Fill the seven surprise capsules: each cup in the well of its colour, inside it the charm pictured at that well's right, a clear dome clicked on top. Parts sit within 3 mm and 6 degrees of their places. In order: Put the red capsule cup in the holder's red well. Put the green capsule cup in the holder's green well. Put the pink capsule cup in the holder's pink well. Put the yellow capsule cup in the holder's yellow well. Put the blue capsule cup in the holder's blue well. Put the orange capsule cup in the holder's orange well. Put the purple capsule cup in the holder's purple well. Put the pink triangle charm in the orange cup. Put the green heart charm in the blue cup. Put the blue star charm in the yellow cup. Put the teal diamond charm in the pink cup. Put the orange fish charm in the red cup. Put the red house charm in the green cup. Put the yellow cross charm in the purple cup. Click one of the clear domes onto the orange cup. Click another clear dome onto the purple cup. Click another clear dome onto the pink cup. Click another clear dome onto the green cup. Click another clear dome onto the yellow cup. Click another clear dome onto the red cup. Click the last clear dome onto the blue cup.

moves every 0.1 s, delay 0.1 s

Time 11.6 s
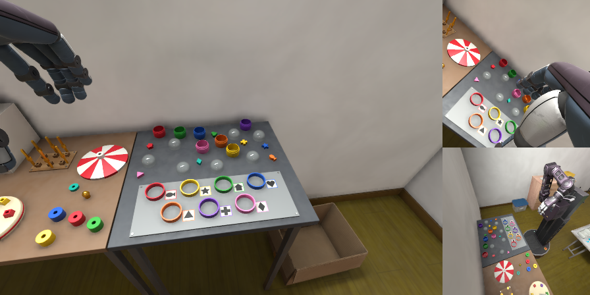C542 R457526289500600500483500599081t513490603i518589604m503590605r489590602l476588586e529480261 E491542

hold
R499498500
R499494500e500494500
R499488500e500487500
R500481500e500480500
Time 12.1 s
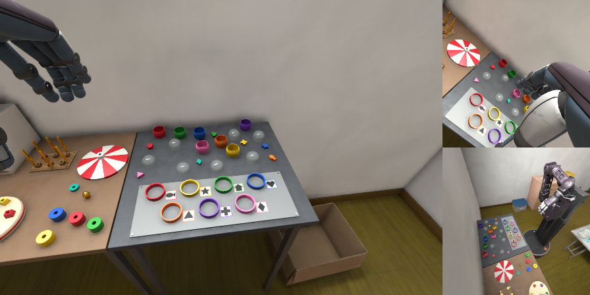C542 R457526289500600500483500599081t513490603i518589604m503590605r489590602l476588586e529480261 E491542

R500476499e500478500
R500472499e500477500
R499474500e500477500
R499475500e500477500
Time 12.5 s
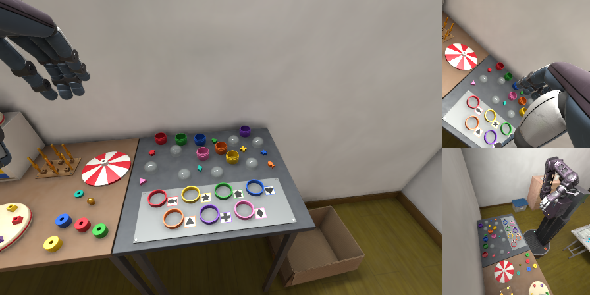C542 R457525289500600500483500599081t513490603i518589604m503590605r489590602l476588586e530481261 E491542

R499478500e500477500
R499478500e500477500
R500478500e500477500
R500477500e500477500
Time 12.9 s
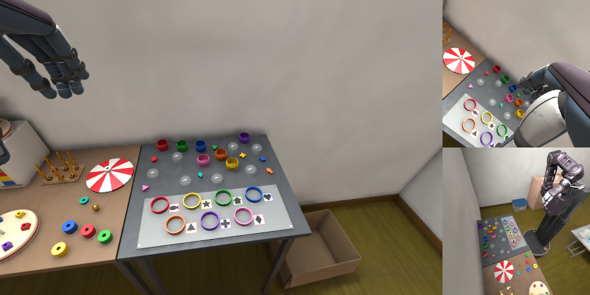C542 R457525289500600500483500599081t513490603i518589604m503590605r489590602l476588586e529481261 E491542

R500477500e500477500
R499477500e500477500
R499477500e500477500
R499476500e500477500
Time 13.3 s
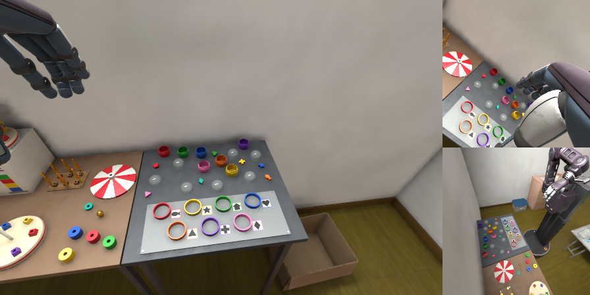C542 R457525289500600500483500599081t513490603i518589604m503590605r489590602l476588586e529481261 E491542

R499477500e500477500
R499478499e500477500
R499479499e500477500
R499482500e500477500
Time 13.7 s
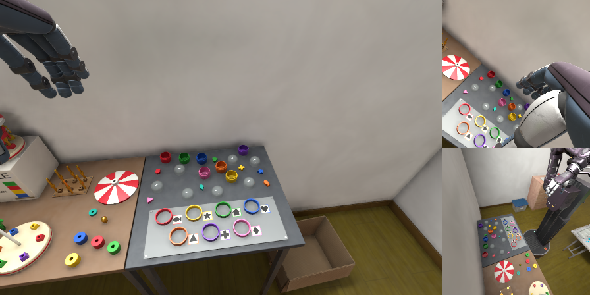C542 R457525289500600500483500599081t513490603i518589604m503590605r489590602l476588586e529481261 E491542

R500488500e500481500
R500494500
hold
hold
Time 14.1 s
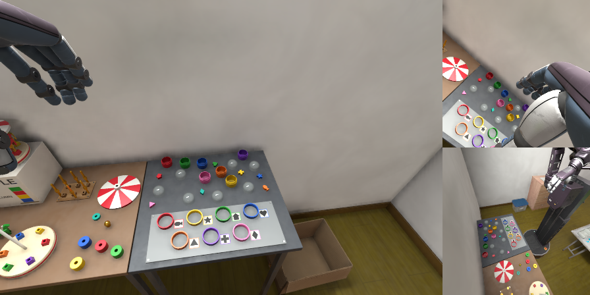C542 R457527289500600500483500599081t513490603i518589604m503590605r489590602l476588586e529480261 E491542

hold
hold
B500500501
B503499507
R499500500 B508498519
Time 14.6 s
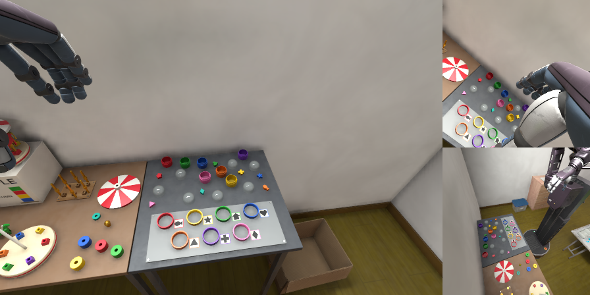C542 R457526289500600500483500599081t513490603i518589604m503590605r489590602l476588586e530480261 E491542

B514496534
B519495547
B524494558
B527493567
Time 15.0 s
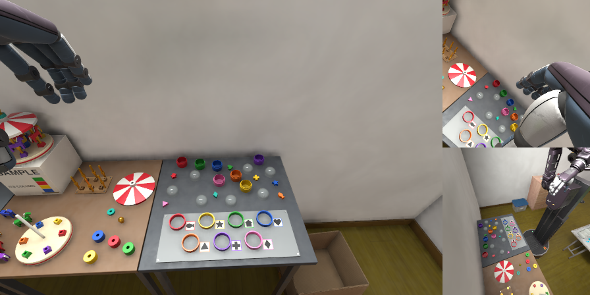C542 R457526289500600500483500599081t513490603i518589604m503590605r489590602l476588586e530480260 E491542

B529493573
B530493575
B531493576
B530493574
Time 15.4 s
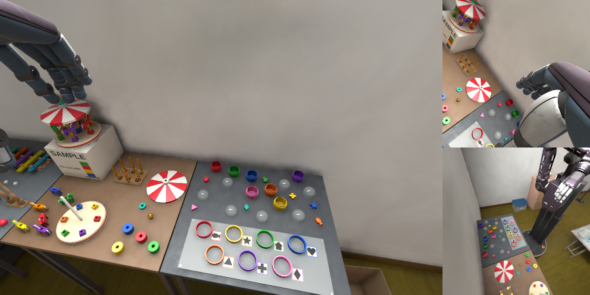C542 R457526289500600500483500599081t513490603i518589604m503590605r489590602l476588586e530480259 E491542

B527493567
B523494558
B519495548
B515496537
